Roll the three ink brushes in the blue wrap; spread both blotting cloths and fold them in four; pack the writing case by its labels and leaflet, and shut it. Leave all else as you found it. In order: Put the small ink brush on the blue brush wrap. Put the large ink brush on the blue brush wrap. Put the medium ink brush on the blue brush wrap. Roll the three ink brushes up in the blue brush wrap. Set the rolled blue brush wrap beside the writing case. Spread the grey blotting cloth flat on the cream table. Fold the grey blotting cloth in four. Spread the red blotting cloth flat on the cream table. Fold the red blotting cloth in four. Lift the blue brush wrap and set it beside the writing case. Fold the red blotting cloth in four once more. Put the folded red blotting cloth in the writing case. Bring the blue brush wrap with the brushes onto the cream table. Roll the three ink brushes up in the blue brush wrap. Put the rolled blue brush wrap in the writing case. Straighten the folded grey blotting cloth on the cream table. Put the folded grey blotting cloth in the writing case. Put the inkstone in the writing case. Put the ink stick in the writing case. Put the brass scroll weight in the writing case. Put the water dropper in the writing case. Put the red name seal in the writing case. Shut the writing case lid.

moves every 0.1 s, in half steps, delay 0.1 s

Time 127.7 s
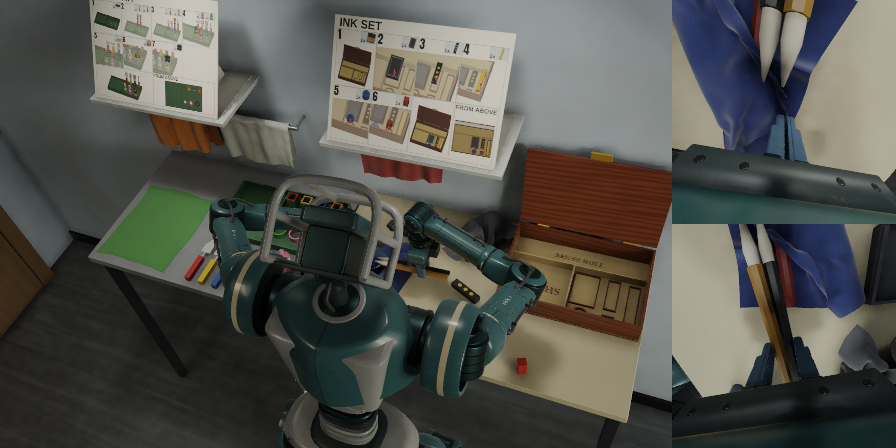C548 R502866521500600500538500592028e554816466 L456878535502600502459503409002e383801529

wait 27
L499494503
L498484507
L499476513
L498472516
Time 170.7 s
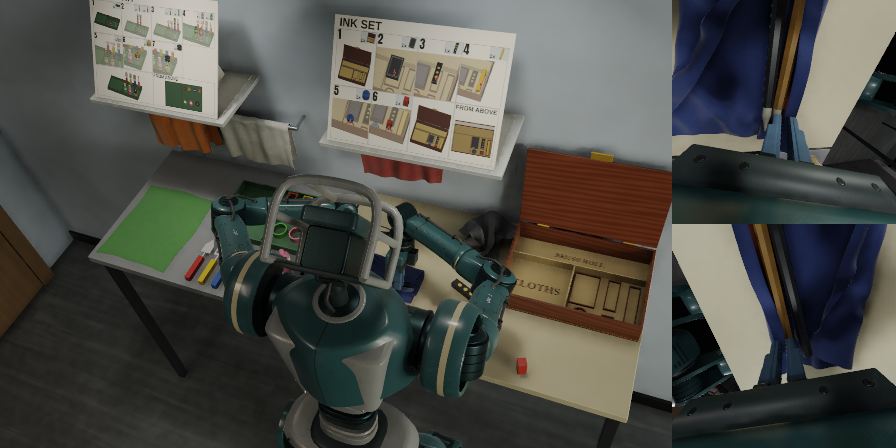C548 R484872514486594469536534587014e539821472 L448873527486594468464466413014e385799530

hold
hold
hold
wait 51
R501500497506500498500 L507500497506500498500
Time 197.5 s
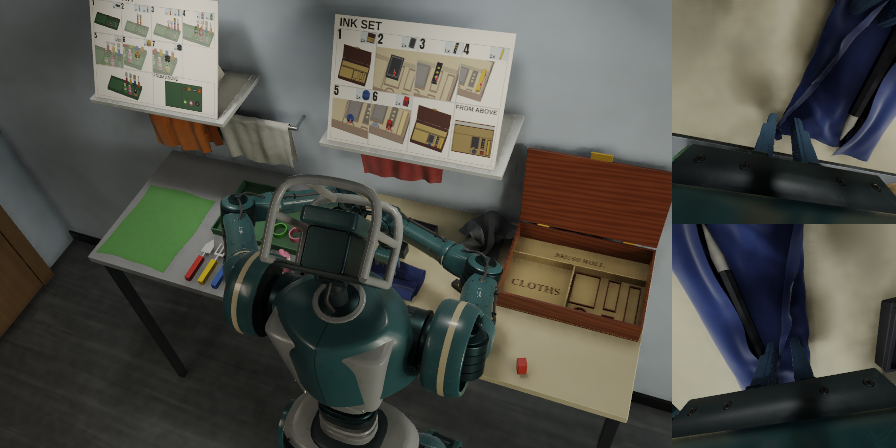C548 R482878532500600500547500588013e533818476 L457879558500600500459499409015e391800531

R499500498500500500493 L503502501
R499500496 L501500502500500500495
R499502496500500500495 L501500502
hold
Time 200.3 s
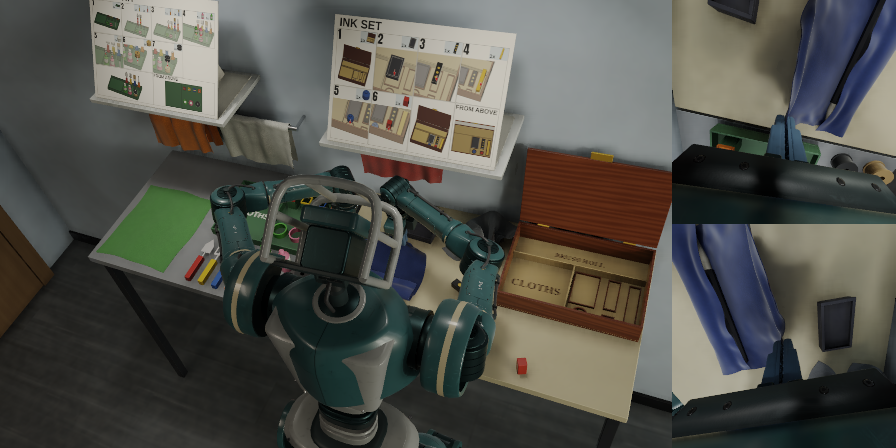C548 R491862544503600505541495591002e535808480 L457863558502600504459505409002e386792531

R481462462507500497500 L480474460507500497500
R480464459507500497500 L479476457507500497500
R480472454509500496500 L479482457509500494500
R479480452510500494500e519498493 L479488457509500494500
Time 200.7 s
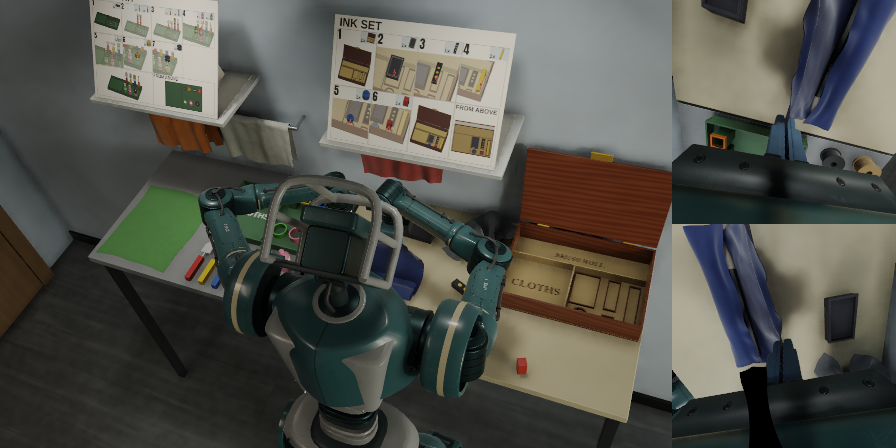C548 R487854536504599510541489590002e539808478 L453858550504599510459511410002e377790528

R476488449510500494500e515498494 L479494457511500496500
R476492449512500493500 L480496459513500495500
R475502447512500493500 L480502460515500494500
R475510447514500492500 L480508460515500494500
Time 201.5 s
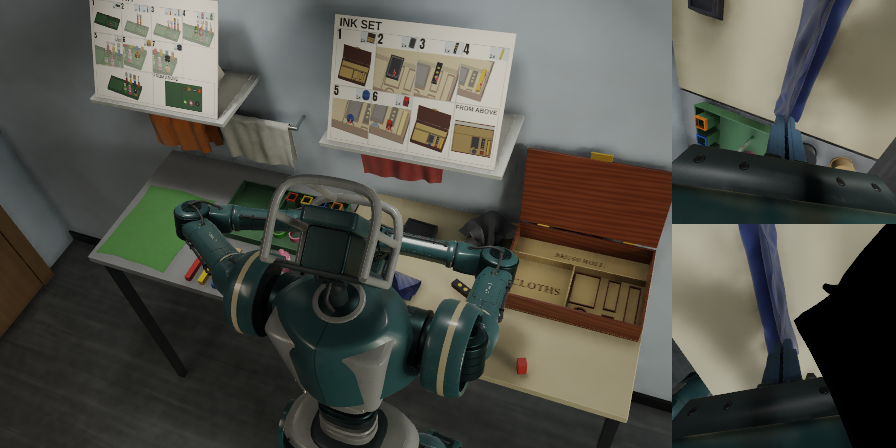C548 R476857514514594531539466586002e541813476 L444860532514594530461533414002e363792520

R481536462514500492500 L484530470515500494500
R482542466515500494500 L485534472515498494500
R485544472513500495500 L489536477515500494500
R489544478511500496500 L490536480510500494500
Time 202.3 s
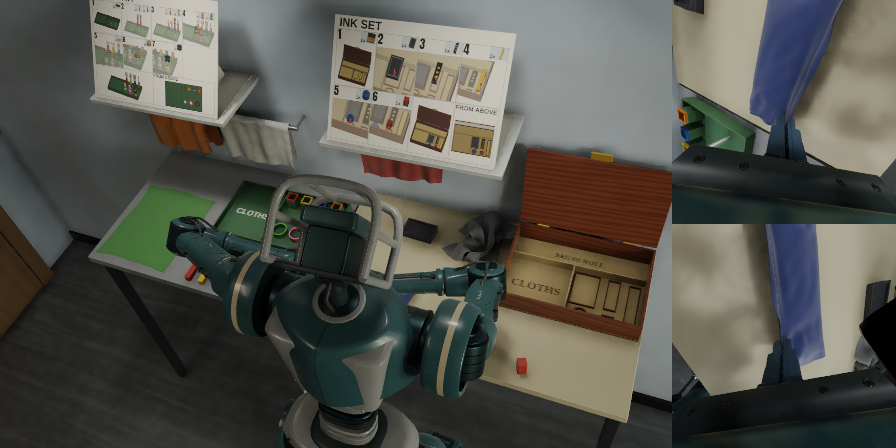C548 R471872504520588544536452580002e535822473 L440872524520588544464548420002e360800515

R499522496 L499518496502500499500
R499516498502500499500 L499512498
R500508500 L498508501
hold
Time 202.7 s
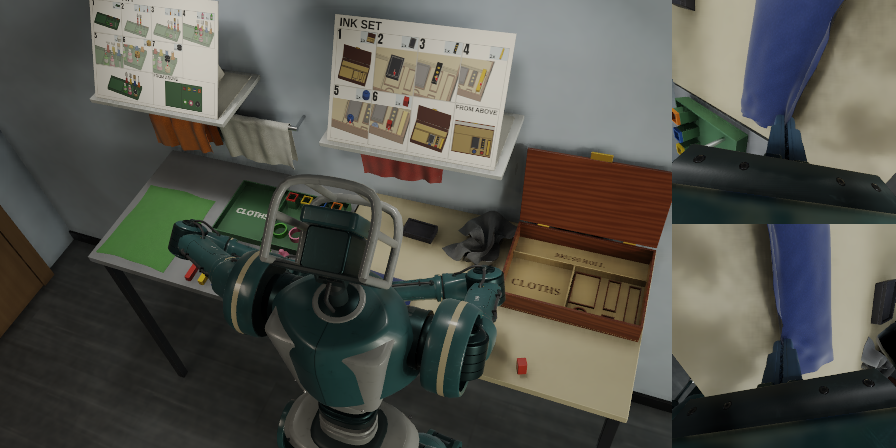C548 R471876504521587545536450579002e535823472 L440876524521587545464549421002e360802515

R500500500
hold
R500500500500500500512 L499498498502500499512
hold
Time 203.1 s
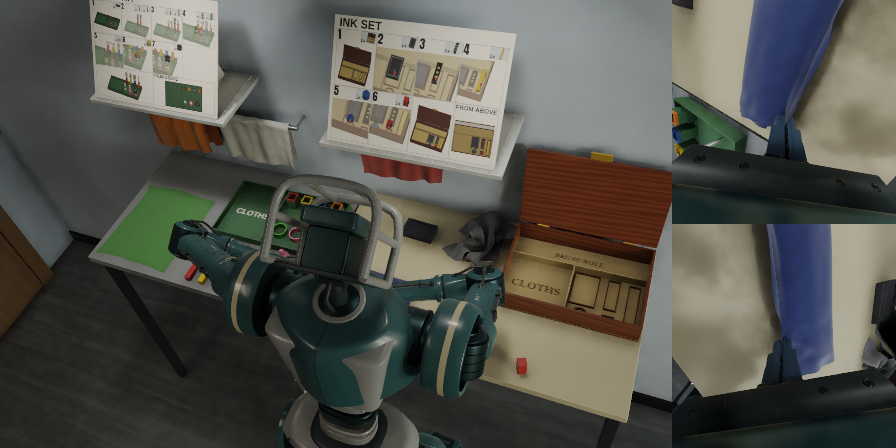C548 R471876504521587545536450579004e535823472 L440876524521587545464550421005e360802515

L500500500500500500500
hold
hold
hold
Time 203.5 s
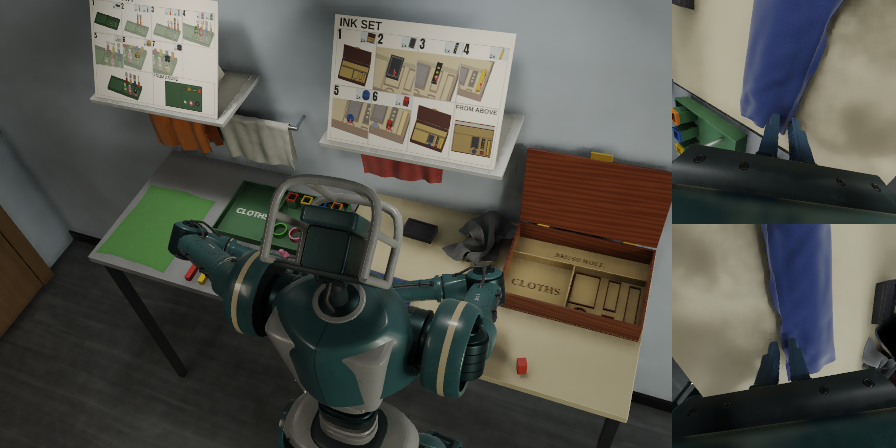C548 R471876504521587545536450579014e535823472 L440876524521587545464550421014e360802515

hold
R497500493494500502500 L497500493494500502500
R495500487489500504500 L494502485489500504500
R493502483484500508500 L493502481484500508500
R491502482482500509500 L492502480482500509500
R491502482480500510500 L492500480480500510500
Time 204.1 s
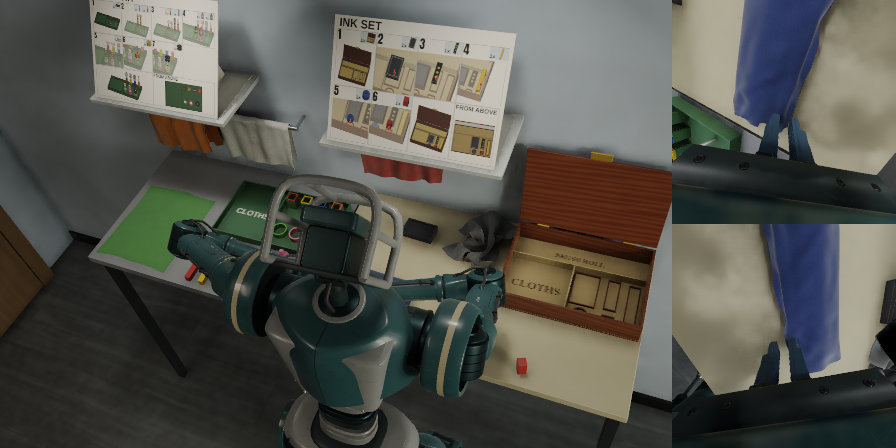C548 R470876501517591538538458583014e536824471 L439876521517591538462541417014e360800516

R492500486480500508504 L490500480480500508503
R496492491480498508500 L490494485480500508500
R499480496482500509509 L491486488481500507505
R497474499484500508500 L491478493482500509500
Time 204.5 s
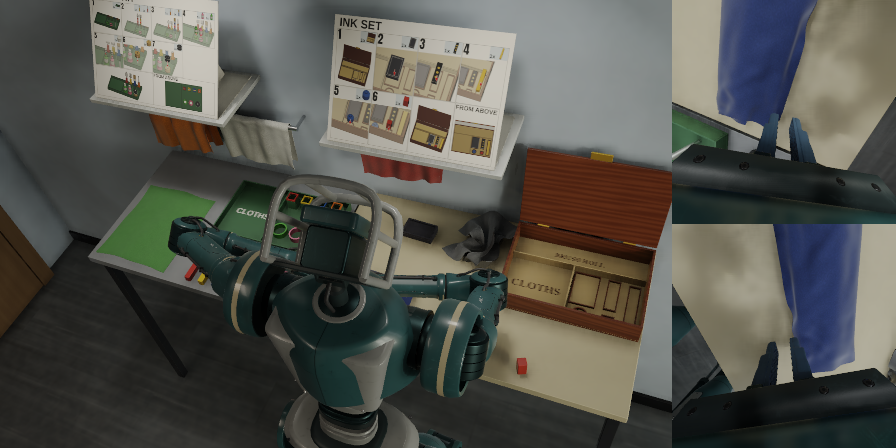C548 R469874498510597523540475588025e537824471 L436875517511597523460525412020e360798516

R496472501483500507510 L490472497484500508500e500474506
R497478510485500506500 L490472506485500506500
R500484522487502505515 L488472513486500503505
R503488535490502506500 L487470522485500500500
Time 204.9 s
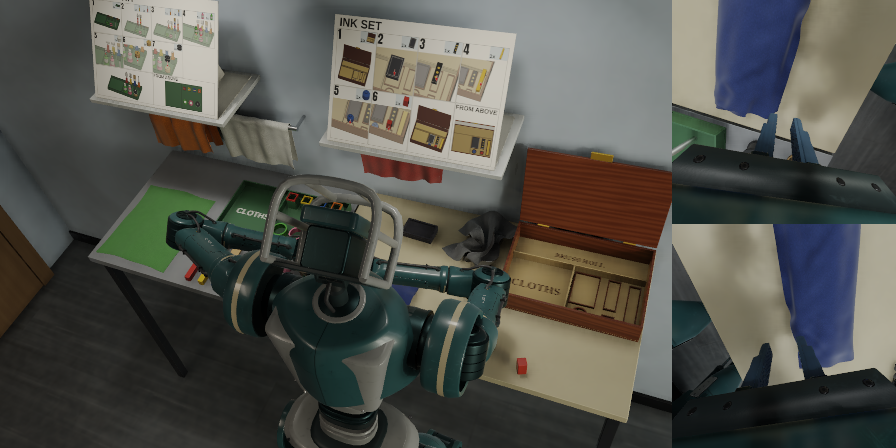C548 R468870499506599513541485590039e537822472 L435870517507599513460515410024e359793516

R506488549490502506519 L486468529484502498500
R508490559490504506500 L483468534485502495500
R510492563491504504517 L484470536487500494504
R510494563493504503500 L484470536487500494500
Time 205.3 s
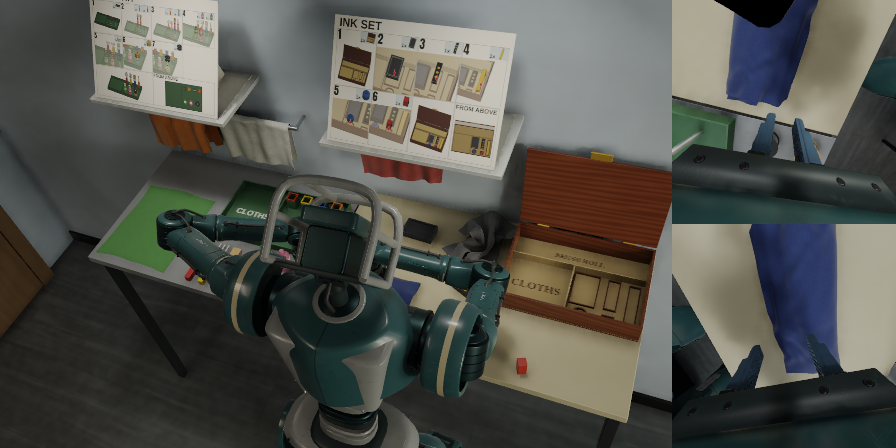C548 R470868510503600505544494590067e535819474 L431863523509600502459506409029e354789512

R508494559493504505509 L487474533490500495500
R507496546495502504500 L489480526492500497500
R505496535496502501500 L492486518494502496500
R503498518 L495492510
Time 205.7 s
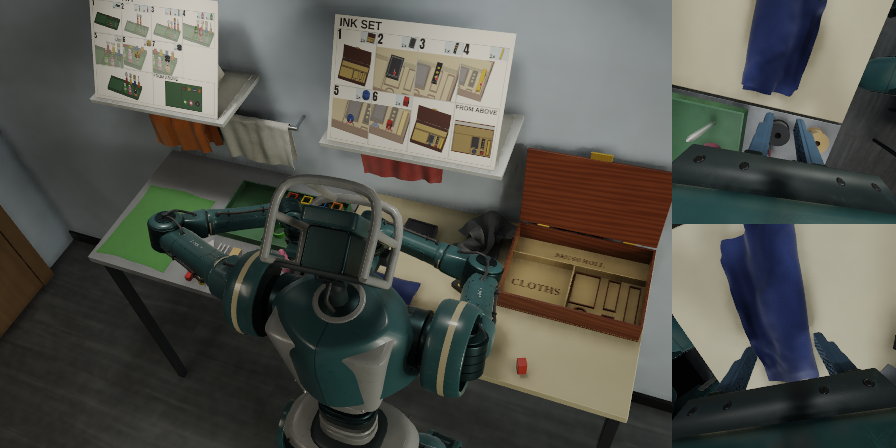C548 R471867521500600500545500589080e532817477 L429858530512599495459501409029e352787510

hold
R501500502 L500500500
hold
R500502500500500500497
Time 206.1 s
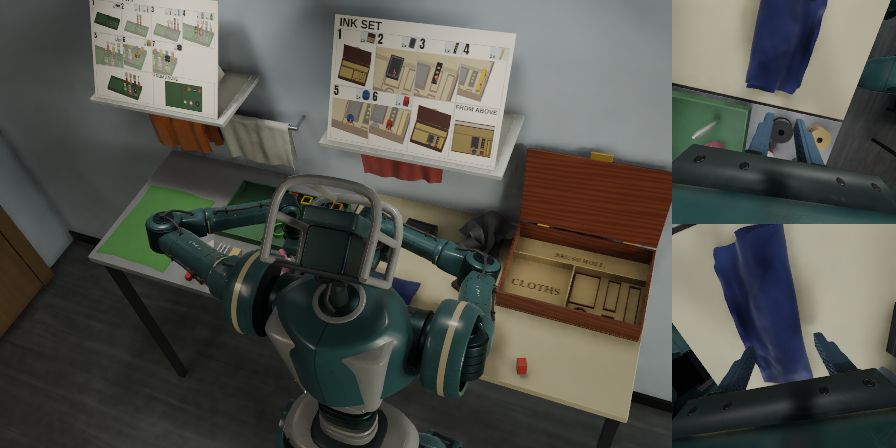C548 R471866523500600500546500589080e531816477 L429858530513599494458500409029e352787510

R500510500500500500497e501496502 L500500500
R500518500
R499526503
R497532503500500500496
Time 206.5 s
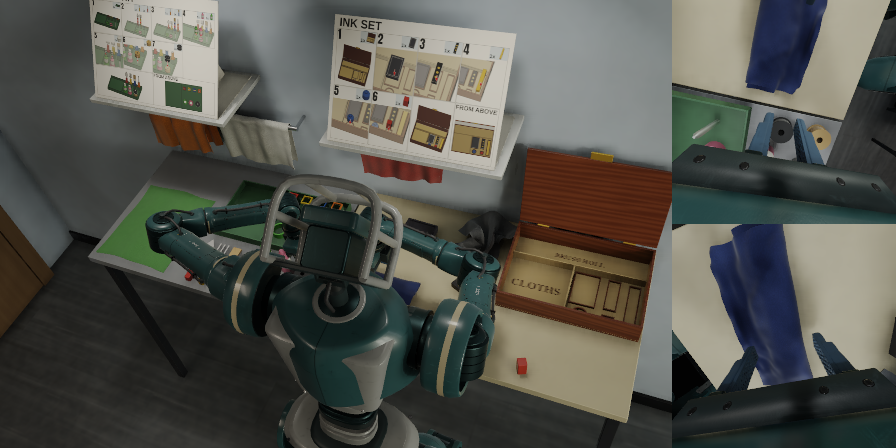C548 R471870523500600500546500589077e531817477 L429858530513599494458500409029e352787510

R497534503
R498532501
R498526501
R498518501
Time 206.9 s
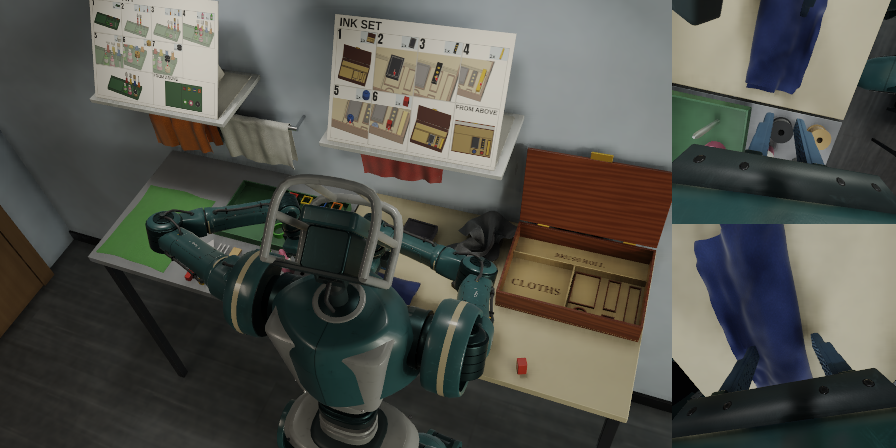C548 R471876523500600500546500589073e530819476 L429858530513599494458500409029e352787510

R499510503
hold
hold
hold
R501500502501500502487
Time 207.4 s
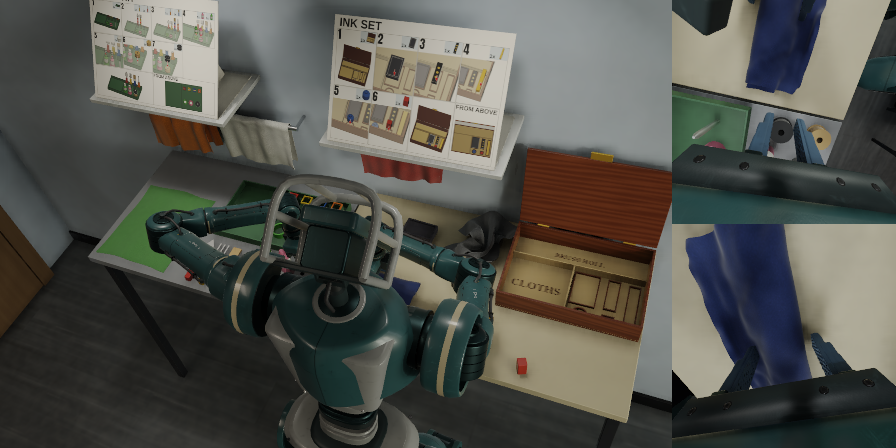C548 R471878524501600500546500589073e529820476 L429858530513599494458500409029e352787510

R501500504500500500479
R501500504500500500500
R501498504
hold
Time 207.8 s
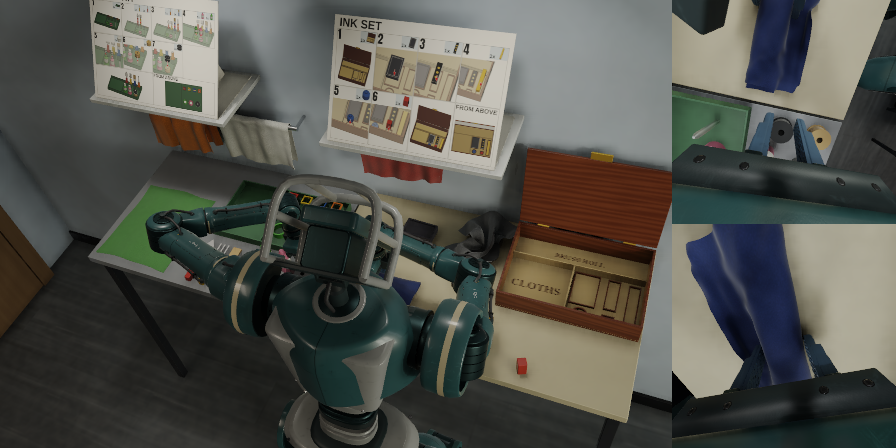C548 R471878524500600500546500589052e529819476 L429858530513599494458500409029e352787510

hold
hold
R500500500500500500497
hold
hold
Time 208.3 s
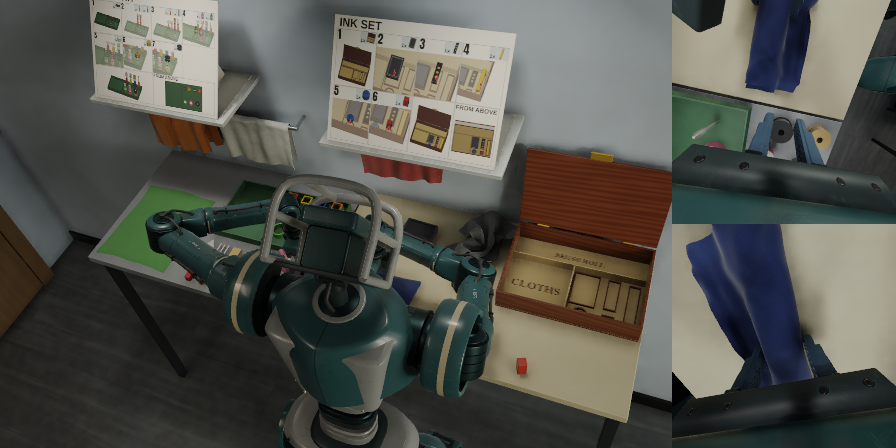C548 R471877524500600500546500589050e529819476 L429858530513599494458500409029e352787510

R500500500500500500497
hold
hold
hold
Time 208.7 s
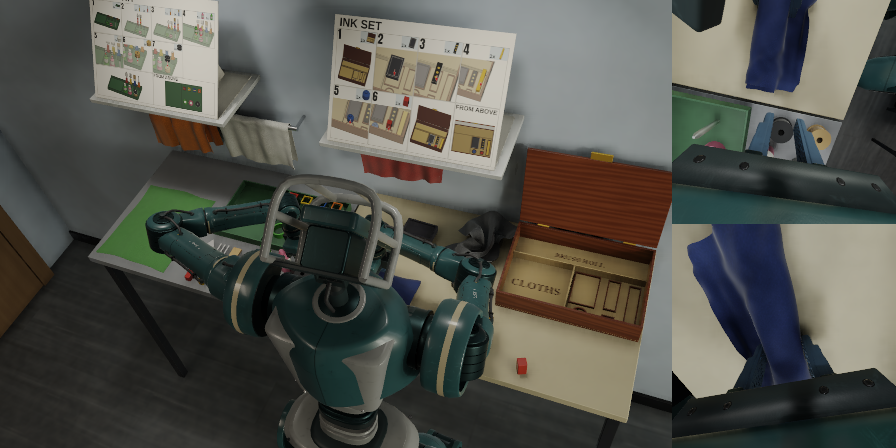C548 R471877524500600500546500589048e529819476 L429858530513599494458500409029e352787510

hold
R502488499502500499500
R504474499
R506462498504500499497
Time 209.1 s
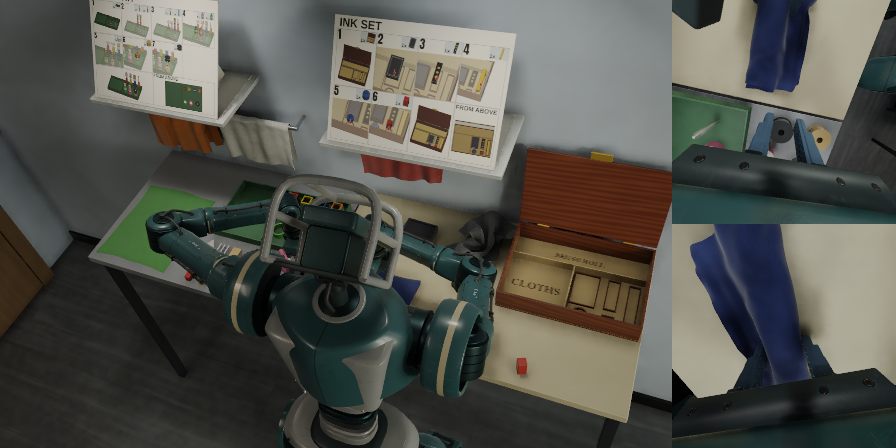C548 R471875524500600501546499589048e530819476 L429858530513599494458500409029e352787510

R507458497504498499500
R507454497506498498500
R507452497505498496500
R509454496505498496500
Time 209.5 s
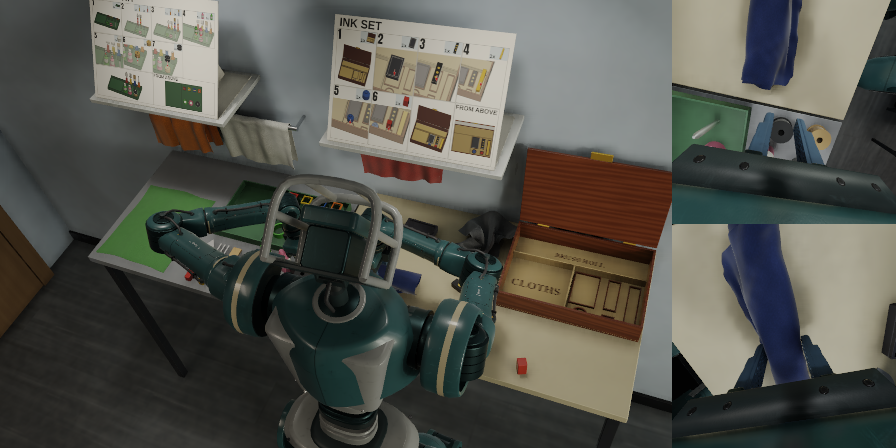C548 R473866524502600504545495589047e533815477 L429858530513599494458500409029e352787510

R515458494
R525462488506500498500
R538464483507498497500
R553468477507498497500
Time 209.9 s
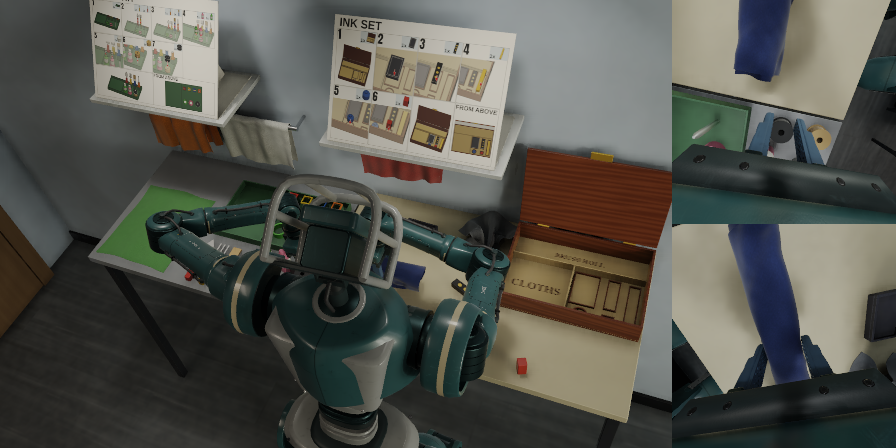C548 R479856521504599509543490590047e539812477 L429858530513599494458500409029e352787510

R563470473505498496500
R557476476505498496500
R545482483
R524490491502500499500
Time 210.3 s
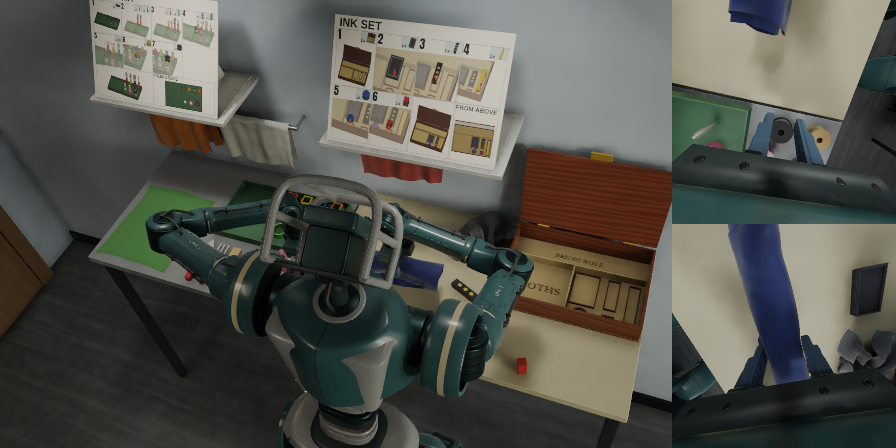C548 R489852517506599513542486590047e550811472 L429858530513599494458500409029e352787510

R509496496
hold
hold
hold
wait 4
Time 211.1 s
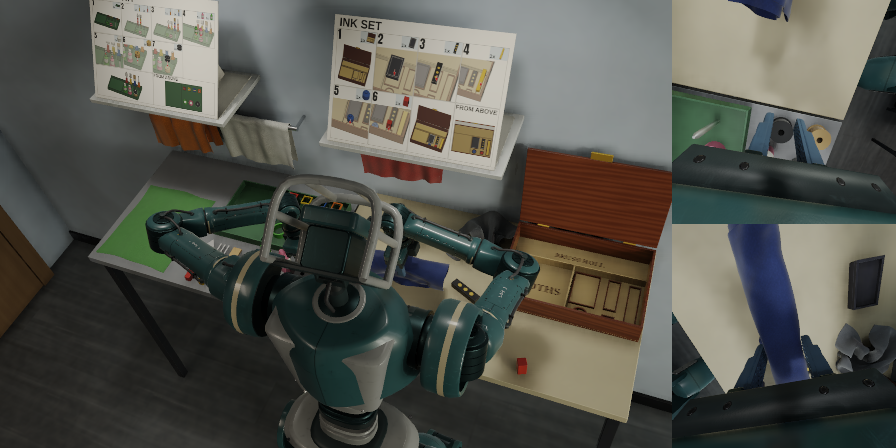C548 R490852516506599513543486589047e551811471 L429858530513599494458500409029e352787510

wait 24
R522500489502500499500e523496487
R545500478504500499500e543494472
R564500471504500499500
R571500468504500499500
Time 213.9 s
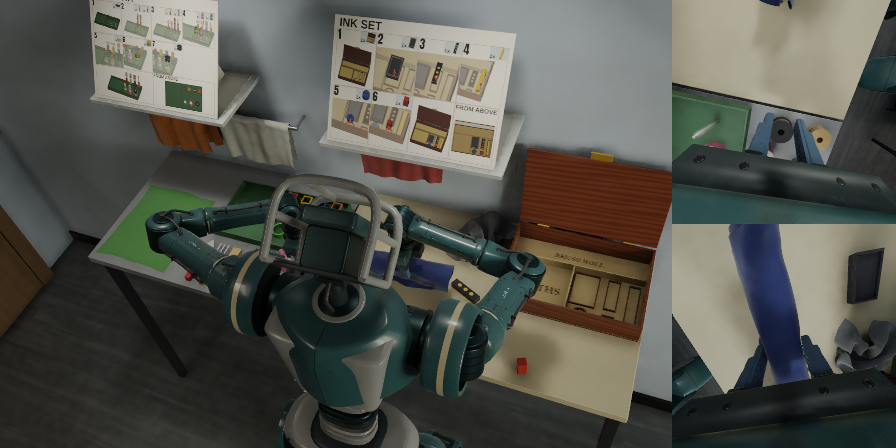C548 R496852513506599514542484589047e559810466 L429858530513599494458500409029e352787510

R581500464503500497500
R587500459505500496500
R595500457506498498500
R598500455506498498500
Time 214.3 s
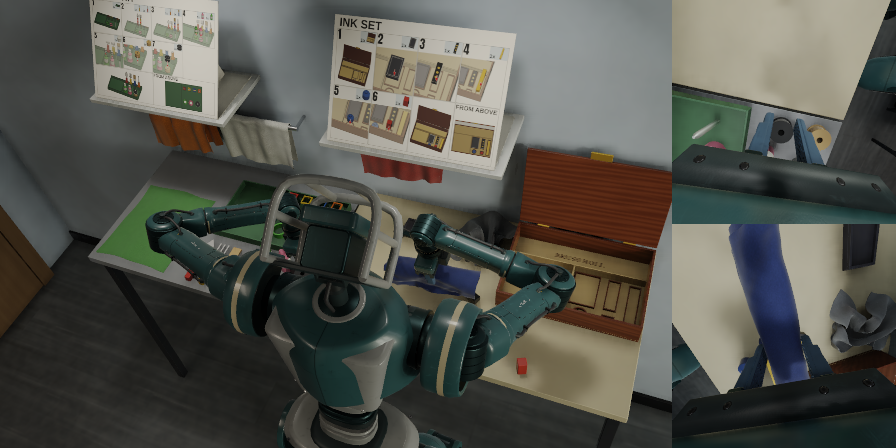C548 R514852506508598518542480589047e573809451 L429858530513599494458500409029e352787510

R602500454505500496500
R601500452507500495500
R603500451507500495500
R604500453507500497500
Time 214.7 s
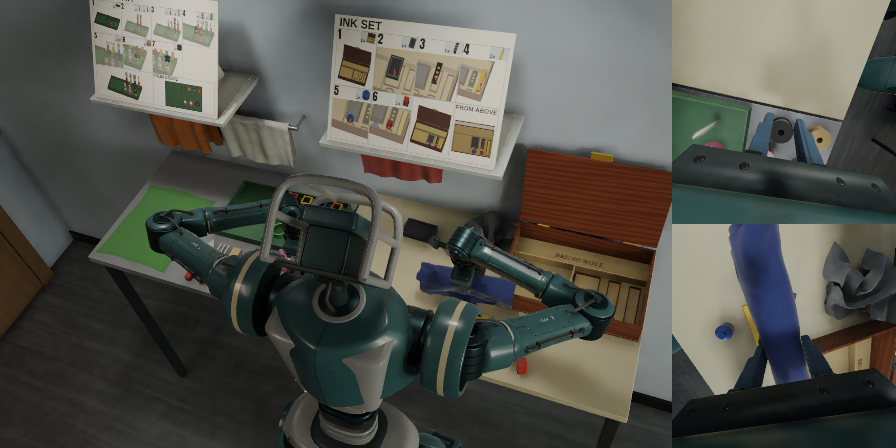C548 R535852496510597523540475588047e585804428 L429858530513599494458500409029e352787510

R602502454507500497500
R600500454507500495500
R594500455509500494500
R591500458509500494500
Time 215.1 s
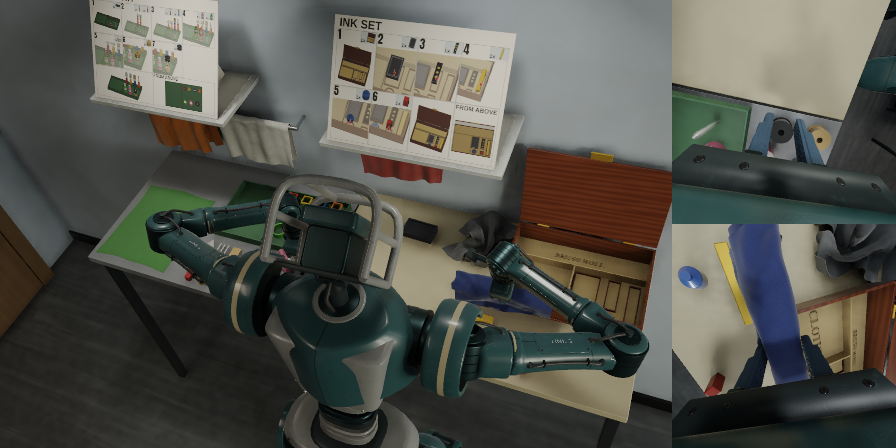C548 R556852486513595528540470587047e589796404 L429858530513599494458500409029e352787510

R584500461509500494500
R579500465510500494500
R567500469511500496500
R558502473513500495500
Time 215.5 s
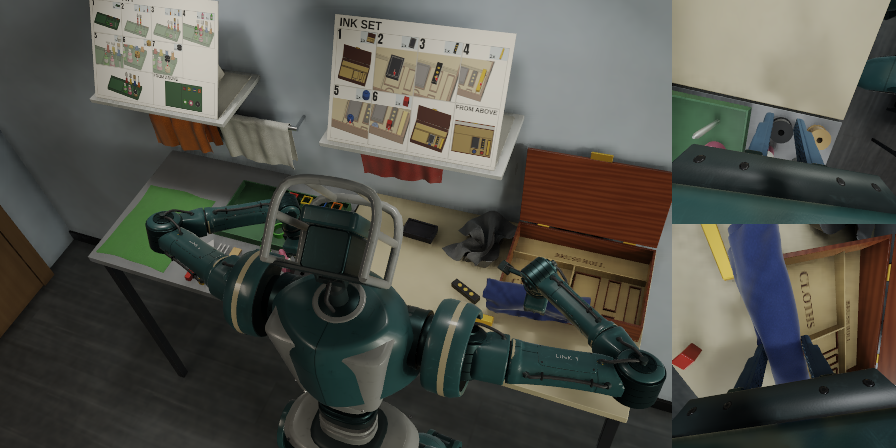C548 R573852478516592535538462584047e587787387 L429858530513599494458500409029e352787510

R551510476517500493500
R544518476520500490500
R539528474523500489500
R535536474527502487500
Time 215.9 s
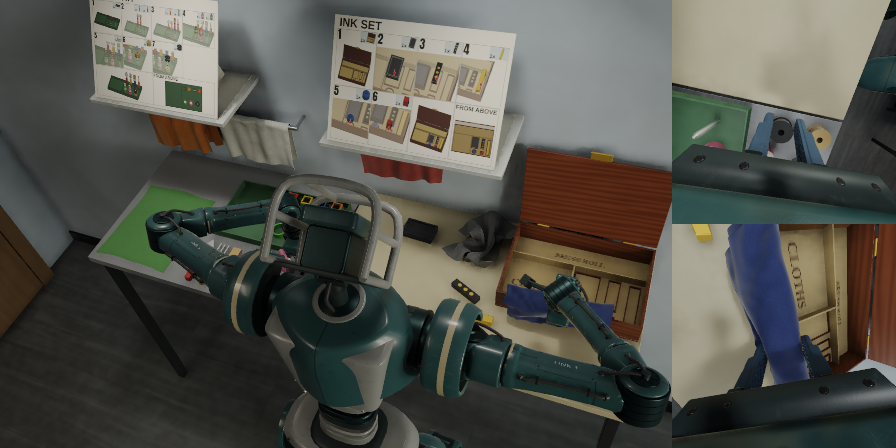C548 R584855473521586546535449579047e583780377 L429858530513599494458500409029e352787510

R525540475523502489500
R512538480517500493500
R502534484
R495530483
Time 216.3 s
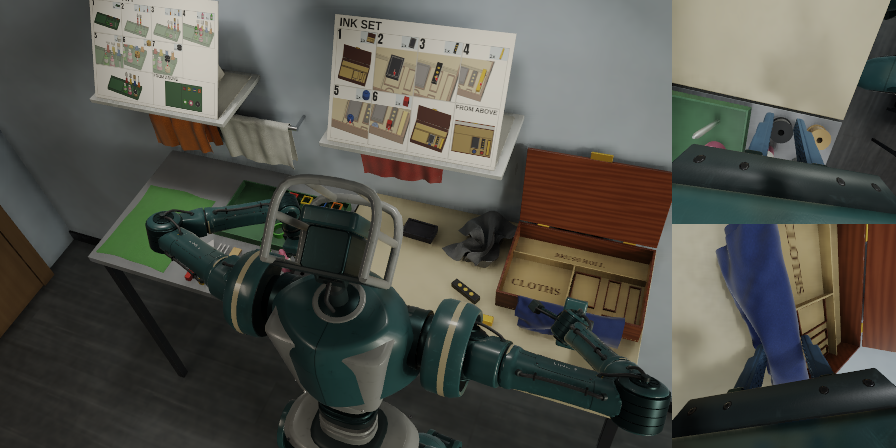C548 R588864468527577558532436570047e582778375 L429858530513599494458500409029e352787510

R493526481496500501500
R491524482493500503500
R492522484487500505500
R492520484481500507500
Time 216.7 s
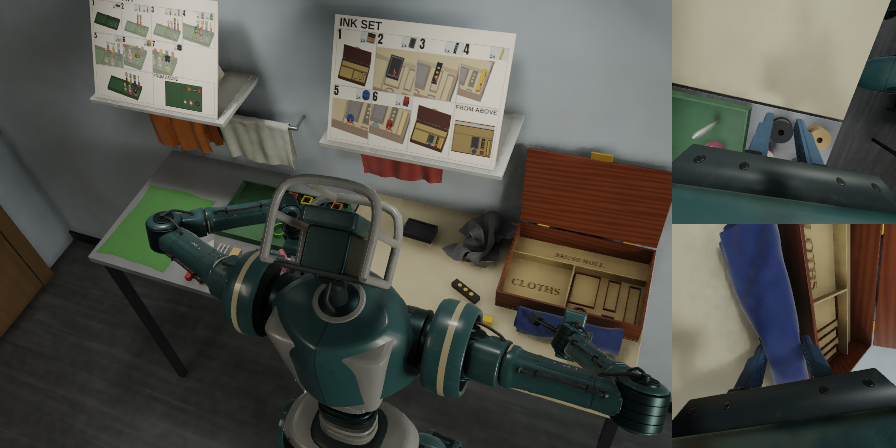C548 R586870464525580554533440573047e582779375 L429858530513599494458500409029e352787510

R496518484475500512500
R494518485469500514500
R492516486467500515500
R493514488467498515500
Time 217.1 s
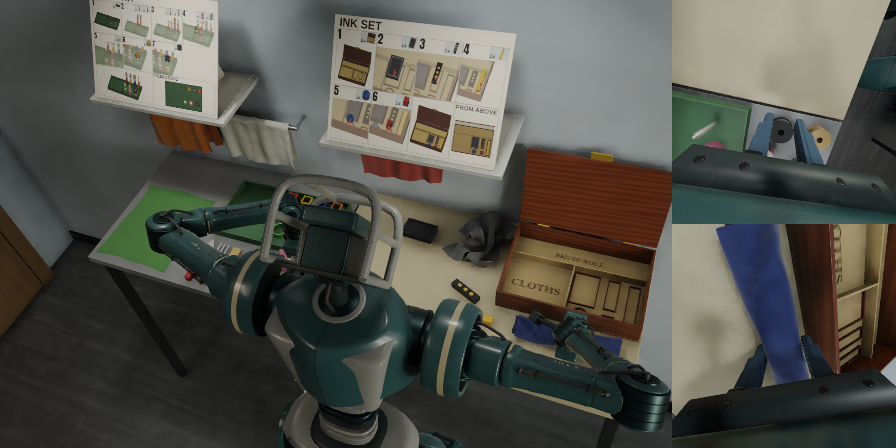C548 R585873461518590539538457582047e583781378 L429858530513599494458500409029e352787510

R496510489467500515500
R494510490467500515500
R493510488469500514500
R494510490471500514500
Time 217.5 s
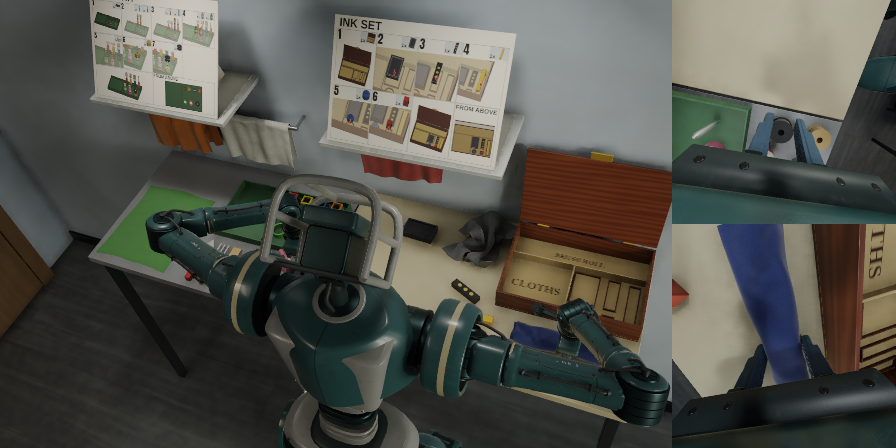C548 R584875459508598517541481589047e586786384 L429858530513599494458500409029e352787510

R496508491475500512500
R498506494480500510500
R499504496489500504500
hold
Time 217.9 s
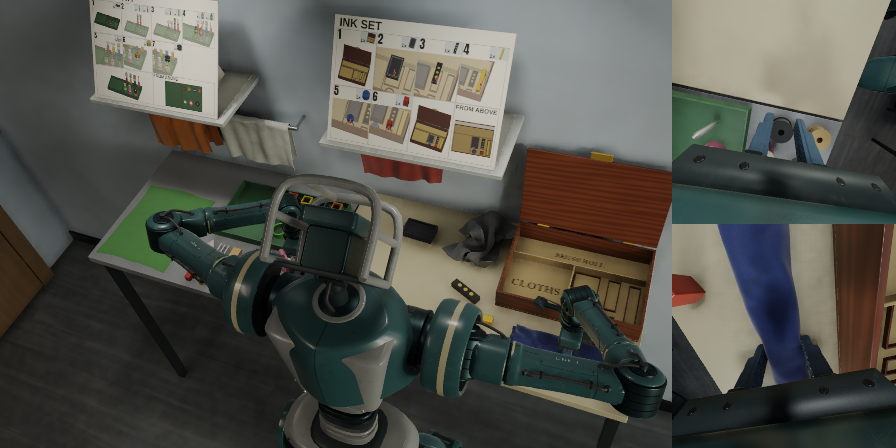C548 R583876457500600500541500591047e587790388 L429858530513599494458500409029e352787510

hold
hold
hold
hold
R500502500500500500521
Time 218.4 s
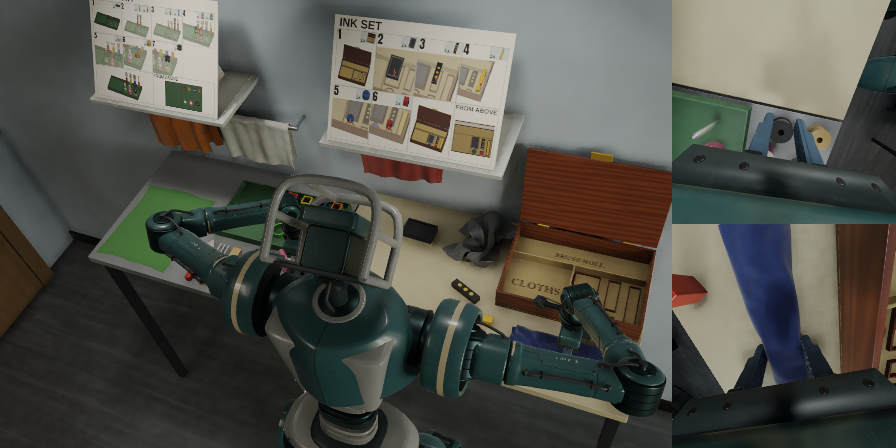C548 R583876457500600500541500591047e587790388 L428858530513599494458500409029e352787510

hold
hold
hold
hold
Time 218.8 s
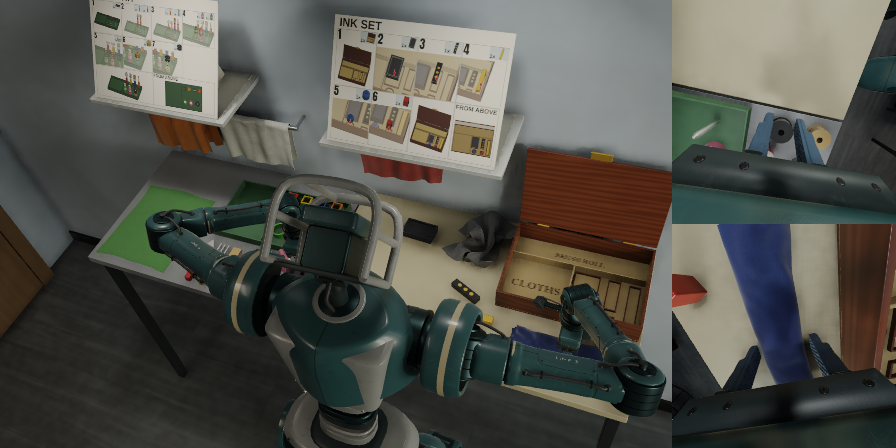C548 R583877457500600500541500591068e587791388 L429858530513599494458500409029e352787510

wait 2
R500486500
R500470500
R502458499
R500456500
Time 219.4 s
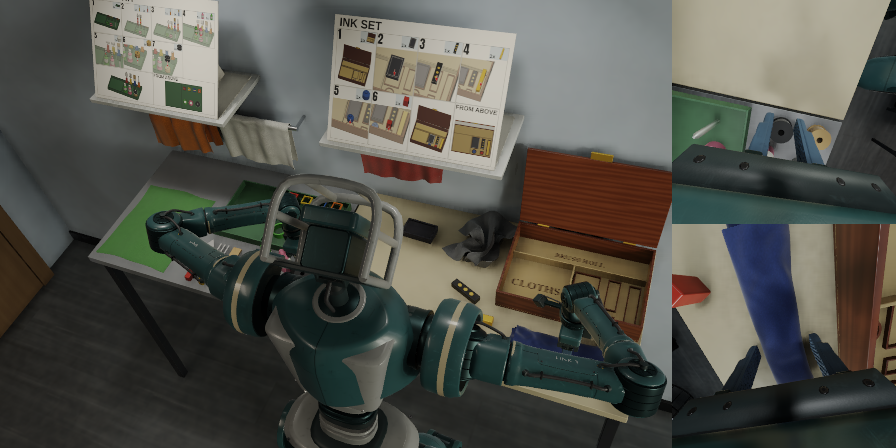C548 R583873457500600500541500591068e586789387 L429858530513599494458500409029e352787510

R500462500
R500470500
R499484498
R500494500
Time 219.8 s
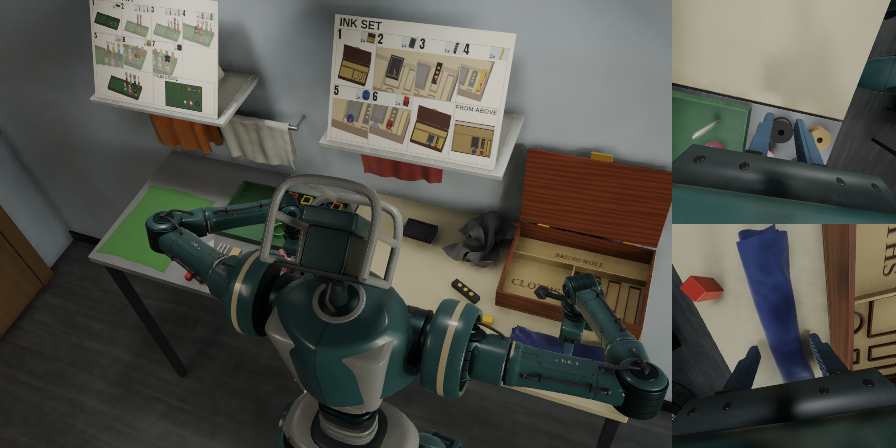C548 R583865457500600500541500591068e586787385 L429858530513599494458500409029e352787510

hold
hold
R490494513501500502500 L520502503
R480486527501500504496 L543502507499500503503
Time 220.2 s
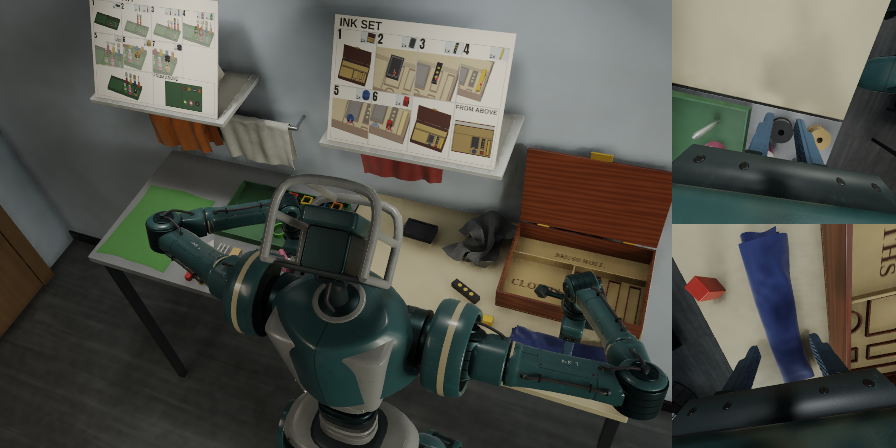C548 R582865458500600500541500591068e586787386 L430858531513599494458500409029e353787511

R472482539501500504500 L562502510500500504500
R470478544502500506493e509510535 L571502511501498504500
R465476548502500506500 L578502513503498503500
R465472552504500505496 L584502512503500503500
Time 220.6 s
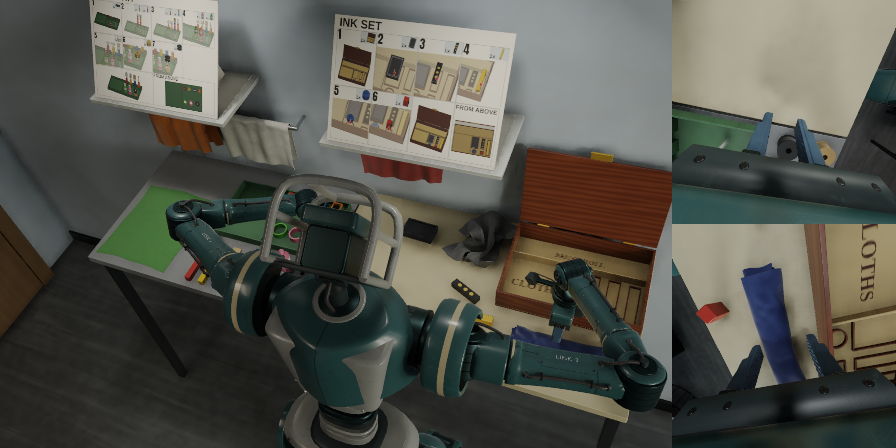C548 R576860467496600502541500591061e588789393 L444858533510599495459500409032e366789522

R461476554503500507500 L589504514e587504547
R460474556503500507496 L591504514501500504500
R459476559503500507500 L591504514501500504500
R459480561503500507497 L591504514501500504503
